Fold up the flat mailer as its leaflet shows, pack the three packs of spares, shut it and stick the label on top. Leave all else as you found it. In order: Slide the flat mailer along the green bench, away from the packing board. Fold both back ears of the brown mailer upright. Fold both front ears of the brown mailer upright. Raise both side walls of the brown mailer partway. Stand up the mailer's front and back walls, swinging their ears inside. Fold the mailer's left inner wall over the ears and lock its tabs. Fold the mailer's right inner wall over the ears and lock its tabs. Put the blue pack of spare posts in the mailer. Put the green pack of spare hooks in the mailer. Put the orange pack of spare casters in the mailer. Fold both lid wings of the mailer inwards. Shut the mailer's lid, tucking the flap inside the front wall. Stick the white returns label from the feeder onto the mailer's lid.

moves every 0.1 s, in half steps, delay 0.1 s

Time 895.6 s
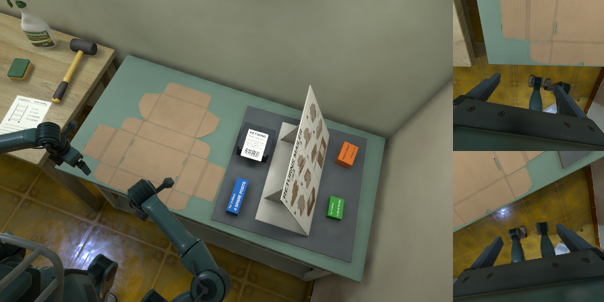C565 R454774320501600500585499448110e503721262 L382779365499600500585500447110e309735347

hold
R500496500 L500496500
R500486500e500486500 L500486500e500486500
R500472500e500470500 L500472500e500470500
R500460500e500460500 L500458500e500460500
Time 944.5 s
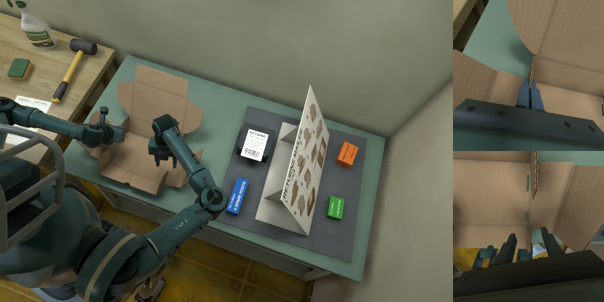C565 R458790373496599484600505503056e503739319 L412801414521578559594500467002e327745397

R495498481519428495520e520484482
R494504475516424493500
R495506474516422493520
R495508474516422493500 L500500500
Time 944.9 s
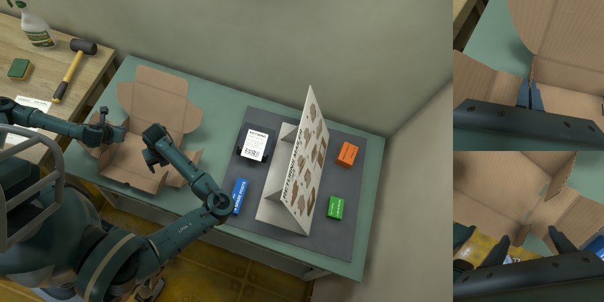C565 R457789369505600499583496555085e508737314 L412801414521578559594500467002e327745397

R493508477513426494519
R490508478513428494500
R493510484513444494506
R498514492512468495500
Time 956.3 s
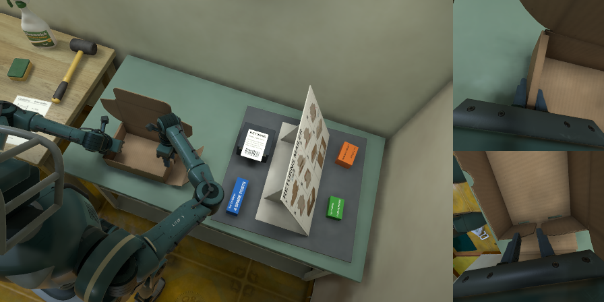C565 R460798380493598480532521592033e499738324 L406814402513591540595500470011e327748395

L497544501
hold
hold
hold
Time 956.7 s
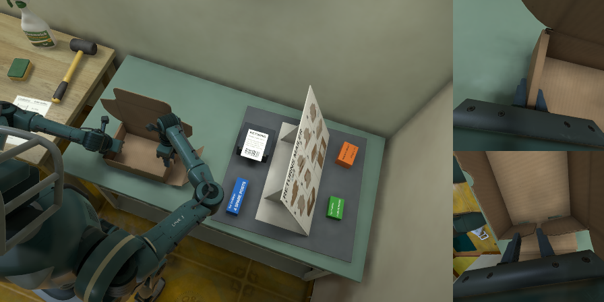C565 R460798380493598481532521592033e499738324 L406814402513591539595500470010e327748395

hold
hold
R502506501501500498500
R508482507512498495500 L497532501
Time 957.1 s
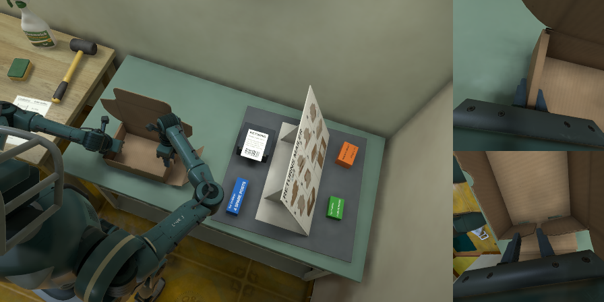C565 R460798380493598481532521592033e499738324 L406814402513591539595500470010e327748395

R512456514526498492500 L497524501e502506497
R520442514531506490500 L497514501e503500499
R525444508529520489497 L499508502
R533458499525540494500 L499506502
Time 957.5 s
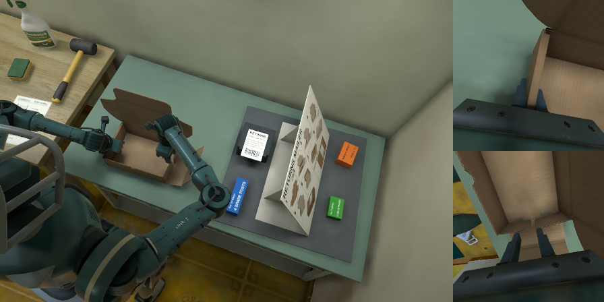C565 R463789382499600499536501593033e506732318 L406814402512591539595500470010e327747396

R537468492524556498500
R544474489523564500500e538488448
R546478490521566503500
R548486493519566507500
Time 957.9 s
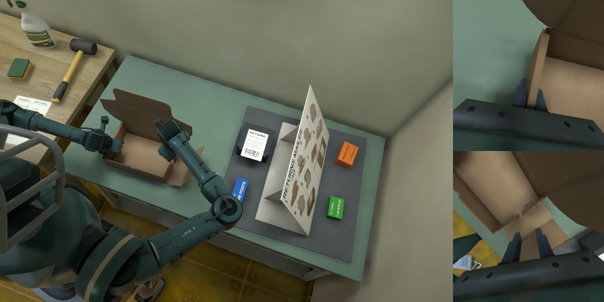C565 R472781380504598517571486569030e514730307 L406814402513591539595500470010e326747396

R549494496520566509500
R549496499521566512500
R551498500521564515500
R553500501520564517500
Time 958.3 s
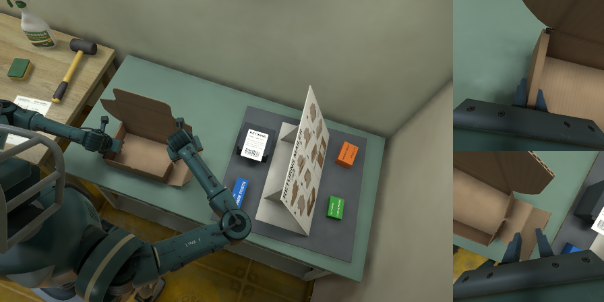C565 R482779379507595530596486525030e518733297 L406814402513591539595500470010e326747396

R553502501520564517500
R551510500520558514500
R548522498517548510500
R540550496510528506500
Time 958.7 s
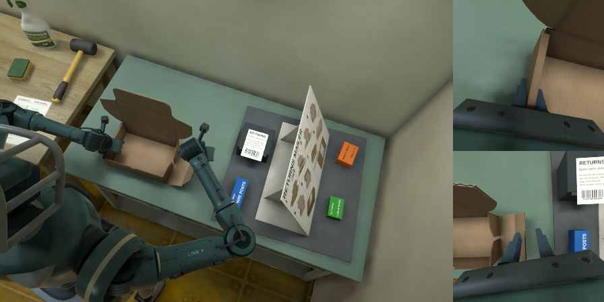C565 R494780379511591540598497479030e520736288 L406814402513591539595500470010e326747396

R529570494503510502500e500518477
R516552496500502500500
R505518499
R500502500500500500500
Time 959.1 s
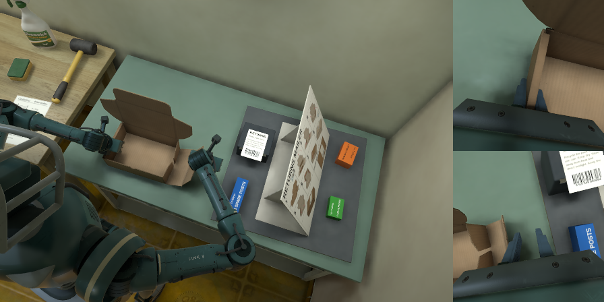C565 R499791378513590541595500470030e520739285 L406814402513591539595500470010e326747396

hold
R495500501500500500509
R476496509
R452490518500500500519
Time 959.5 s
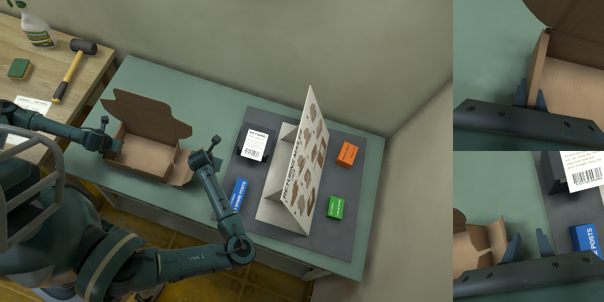C565 R498791378513590541595500470036e520739285 L406814402513591539595500470010e326747396

R443482522
R444478520500500500516
R445478519
R443484518500500500514
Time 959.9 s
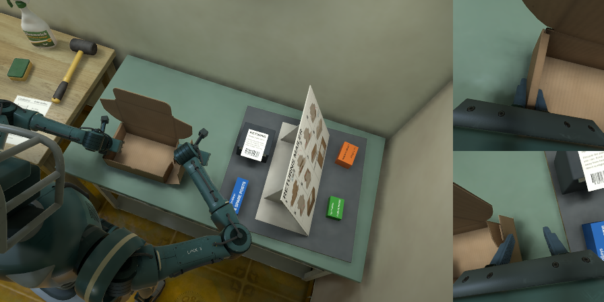C565 R485786383513590542595500470064e517740295 L406814402512591539595500470010e327747396

R442492519
R442502519
R444514520e476510541
R445524519e474512540
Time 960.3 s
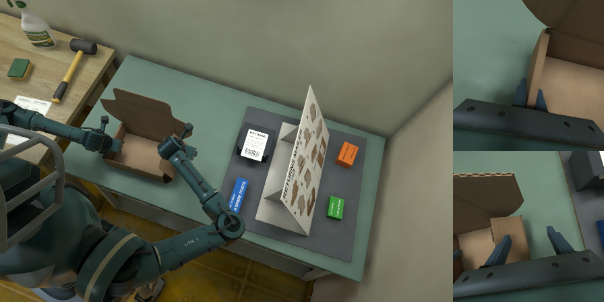C565 R472786387513590541595500470073e512742305 L406814402512591539595500470010e327747396

R450532517
R458544512
R471552511
R481556505500498500493
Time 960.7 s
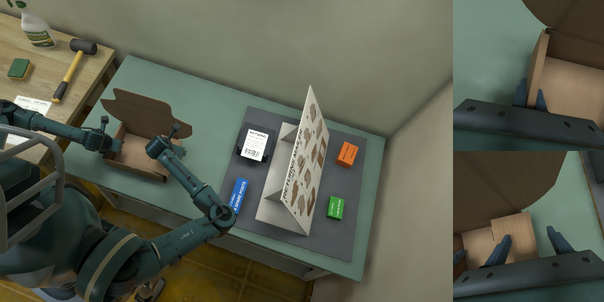C565 R463795390513590542595500470073e506747310 L406814402512591539595500470010e326747396

R492552502
R499546495498500499484
R501536491
R502528489498500499484
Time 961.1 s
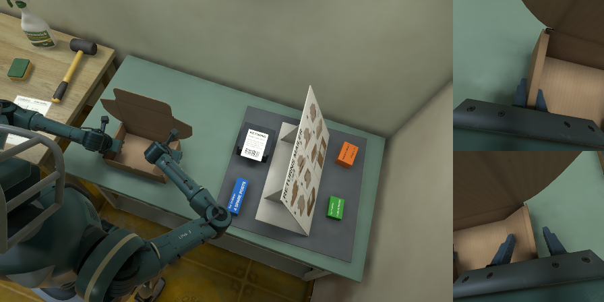C565 R461803390513590542595500470053e504751310 L406814402513591539595500469010e326747396

R502524489
R502524492497500501490
R503522495
R504522498500500500496
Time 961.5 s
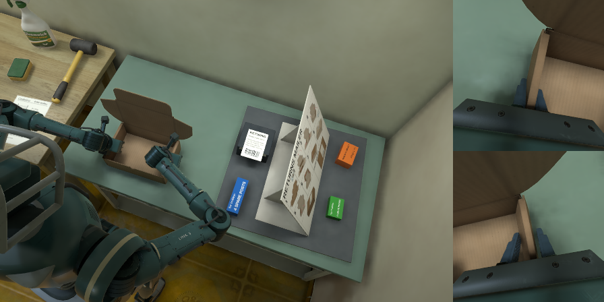C565 R461808388512590542595501470034e504754308 L406814402513591539595500469010e326747396

R505520499e501500498
R509520496497500498470
hold
hold
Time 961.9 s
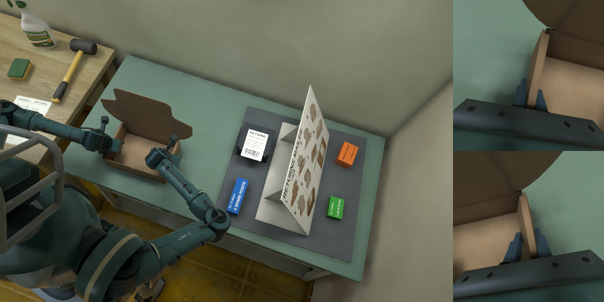C565 R461809388510590543596503471024e504753307 L406814402513591539595499469010e326747396

R509516496
hold
hold
hold
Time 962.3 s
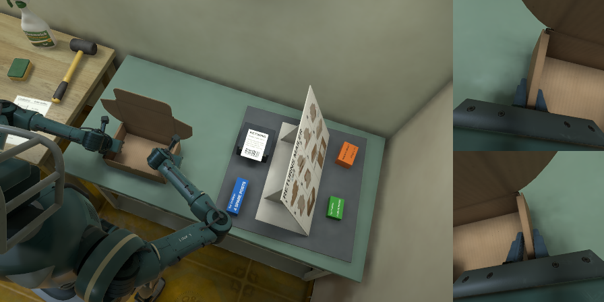C565 R461809388509590543596504471019e505753307 L406814402513591539595500469010e327747396

hold
hold
R505516499496502491512
hold
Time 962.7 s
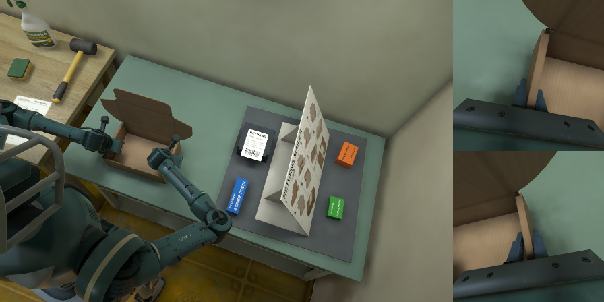C565 R461809388510590543595503470015e505753307 L406814402513591539595500469010e326747396

R503516499497500494500
hold
hold
hold
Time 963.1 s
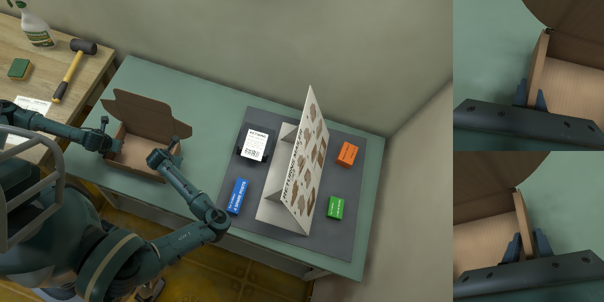C565 R462811388512590541595501470030e504754308 L406814402513591539595500470010e326747396

hold
R500500500500500500470
hold
hold
hold
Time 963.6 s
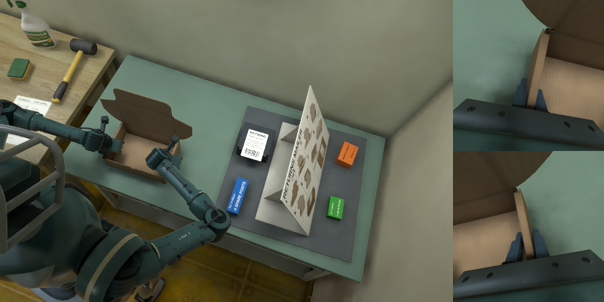C565 R461811388512590542595501470015e504754308 L406814402513591539595500470010e326747396

hold
hold
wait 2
R499502502500500500508
R499506502
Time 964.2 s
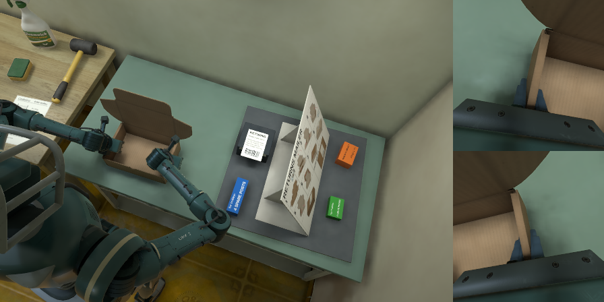C565 R462811388513590541595500470010e504754308 L406814402512591539595500470010e326747396

R500512500
R500522500
R500530500
R500538500500500500508
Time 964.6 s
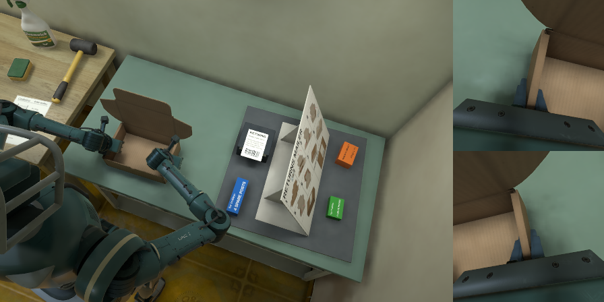C565 R462811388513590542596500470011e504754308 L406814402512591539595500470010e327747396

R500546500
R500546500
R501544498
L501506503505500499500
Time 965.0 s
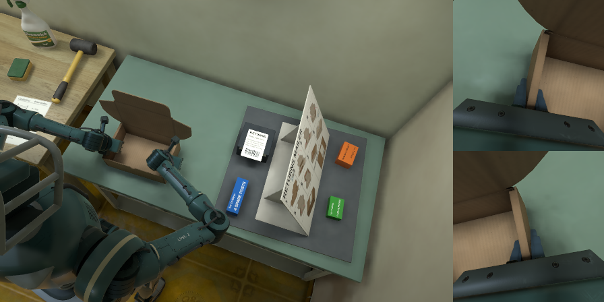C565 R462813388512590541596500471011e503755308 L406814402512591539595500470010e327747396

hold
R500538500
R500524500 L502506504
R500510500
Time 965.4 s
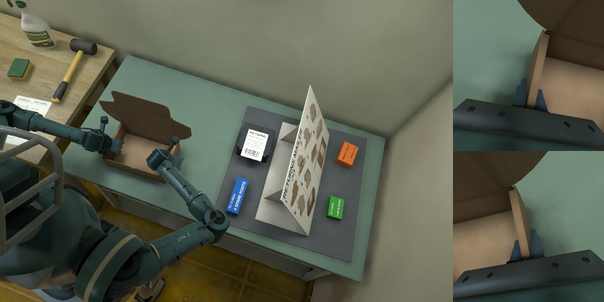C565 R462813388512590541596500471011e503755308 L406814402512591539595500470010e326747396

R500506500
hold
hold
R500502500503500499510 L500504504505500499510
R500500500503500499516 L500502504505500499516
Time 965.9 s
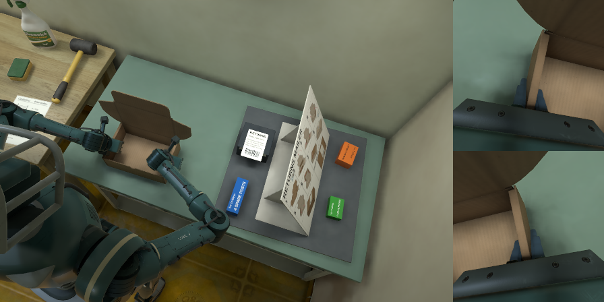C565 R462813388512591541596500471011e503755307 L406814402512591539595500470010e326747396

R500500500 L500500504
R502492501501500498506 L500496504503498499505
R502460501 L501472503
R502424501e516464509 L501444503
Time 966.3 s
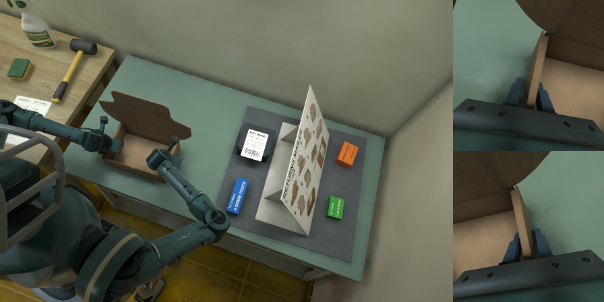C565 R462811388512590541596500471028e504754308 L405813402512591540596500471028e326747396

R503412499 L500430500
R509414496500500500506 L498432499
R529428482497502501500 L493440500
R552440470496502502505 L483446502497502498503
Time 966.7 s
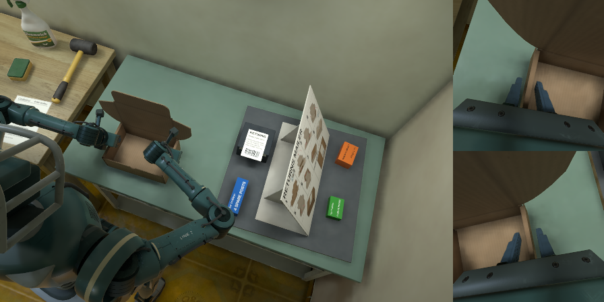C565 R463792387513590541596500471034e509745308 L405798402513590541596500471028e324741398

R568454459494500503500 L467458501494502499500
R577468452492500502504 L454470503492502498500
R582486451495502501500e537472429 L443478506490502497500
R584502452495502501505e533476424 L437482505489502496500
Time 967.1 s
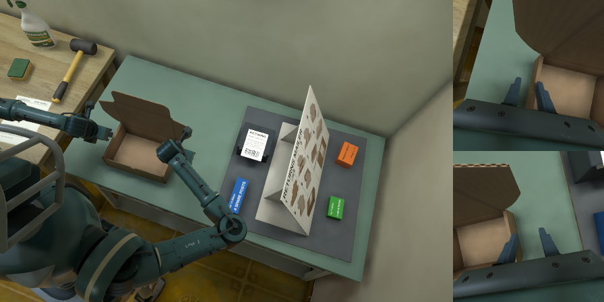C565 R479783378511592537595500470043e518739294 L397789403515592537595497469031e312734394

R585514450492502502500e526482425 L435484504489502496500
R586520448492502502505 L435486504488502497500
R587522447492502502500 L434486505488502497500
R587524447492500502505 L434484505487502495500
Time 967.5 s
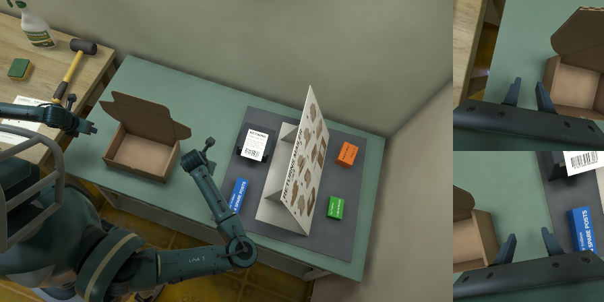C565 R497786367510594532595500469053e522735277 L383786404518594528594492468031e296726384

R586524448494500503500 L435484504487502495500
R586522448494502503505 L434484505488502497500
R586522448492502502500 L434484505488502497500
R579520452493502500500 L440486504490502497500
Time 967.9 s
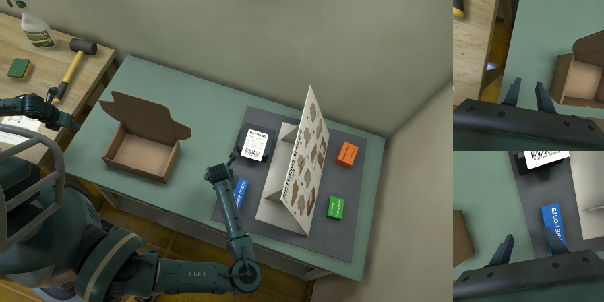C565 R516791355508596527595501468063e523732265 L369782405521596519594485468031e284717371

R548514470 L464492502494502499500
R518506490 L487498502
hold
hold
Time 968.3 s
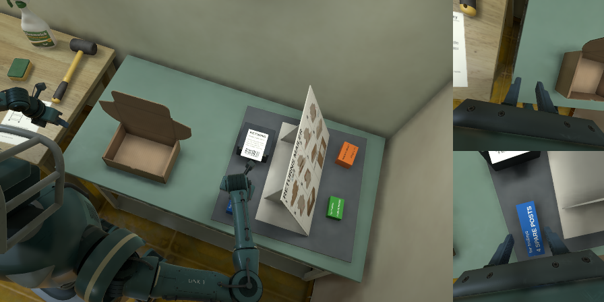C565 R525794350509596525595500468063e523731261 L362781406523596515593483467031e281714367

R502524501500500500497
R504550500500498500500
R504556498499498502497
R501546498500498500500e499508506
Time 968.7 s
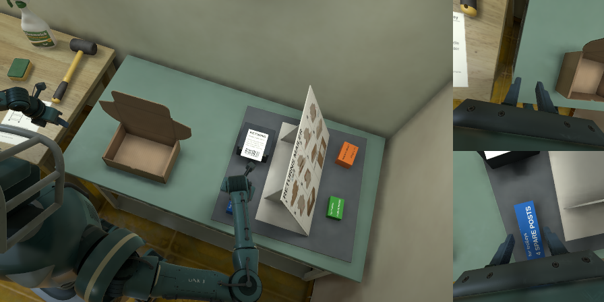C565 R526800350508597525595500468057e522734262 L362781406522596515593483468031e282715367

R500538500500500500497
R502532501
R500522500500500500500
hold
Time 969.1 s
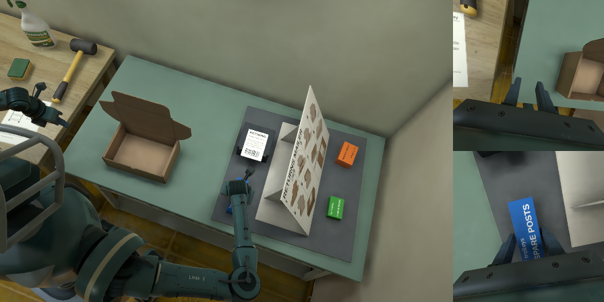C565 R526808350508597524595500468054e522736263 L362781406522596515593483468031e282715367

hold
R500500500500500500497
hold
R501500498500500500497
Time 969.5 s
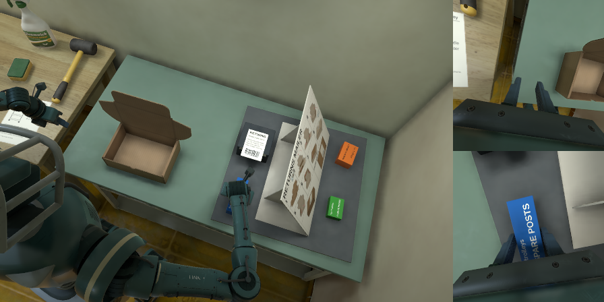C565 R526809350508597525595500469051e522736263 L362781406522596515593483468031e282715367

hold
R500500500500500500497
hold
R500500500500500500497
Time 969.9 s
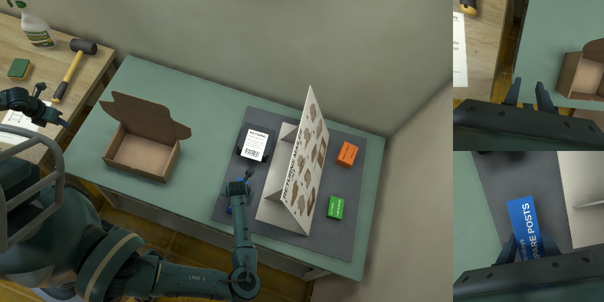C565 R526808350508597525595500469045e522736263 L362781406522596515593483468031e282715367

hold
R500494500
R500470500
R499442502
R499428502
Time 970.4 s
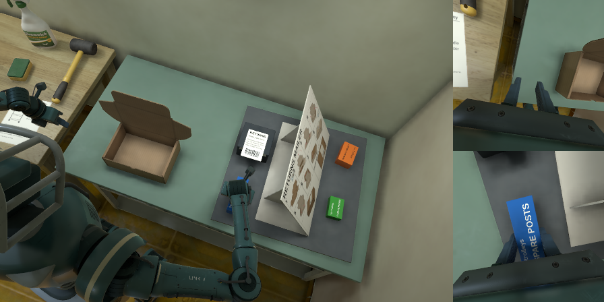C565 R526802350508597525595500469044e522734262 L362781406522596515593483468031e282715367

R500428500
R500430500
R500436500
R500460500
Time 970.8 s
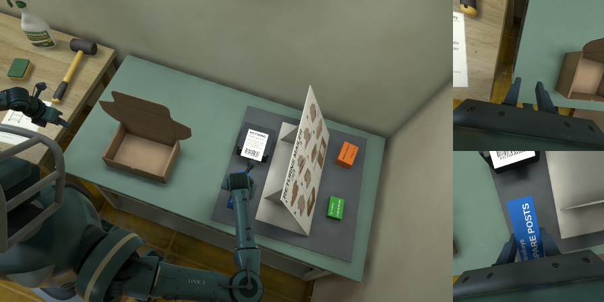C565 R526789350508597525595500469044e523730261 L362781406522596515593483468031e282715367

R500486500
hold
hold
R456494511
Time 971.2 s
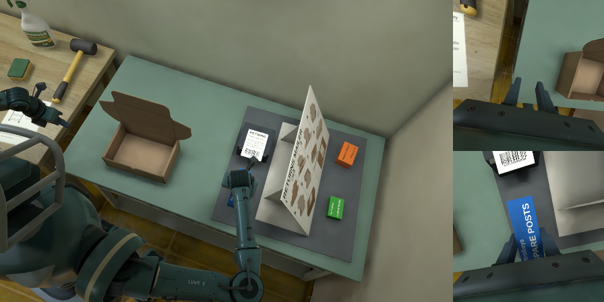C565 R526785350508597525595500469044e523729261 L362781406522596515593483468031e282715367

R411486525
R394482531e502506548
R395484529
R394484526
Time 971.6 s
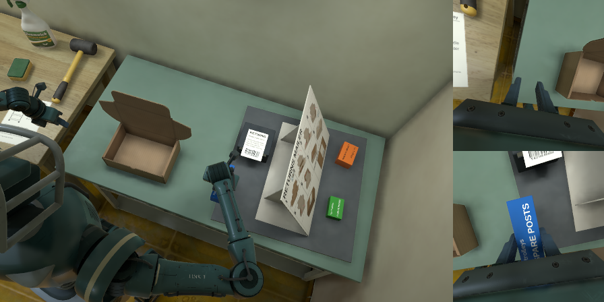C565 R508782355508597525595500469044e524730267 L362781406522596515593483468031e282715367

R394484526
R397486530500498500500
R397490533
R398492535e476512592
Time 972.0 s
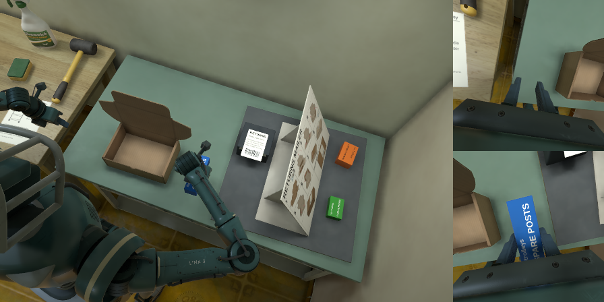C565 R482779362508597525595500469044e521735286 L362781406522596515593483468031e282715367

R401494539e467512596
R403498543e460510595
R404504546
R406508549
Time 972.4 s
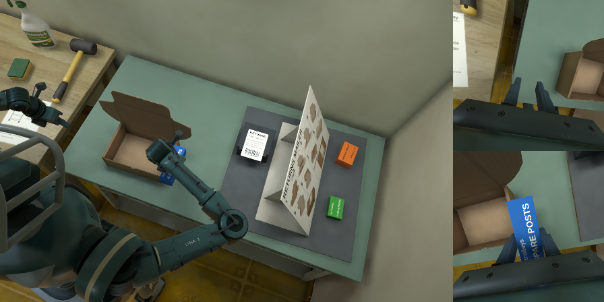C565 R461779371508597524595500469044e512737307 L362781406522596515593483468031e282715367

R407510552
R408514555502498501500
R408516557
R410518558
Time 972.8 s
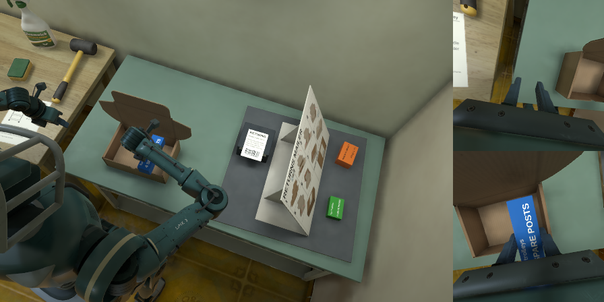C565 R440781382508597525595500470044e497740325 L362781406522596515593483468031e282715367

R410518558
R411518561e413496558
R414520559
R435526543
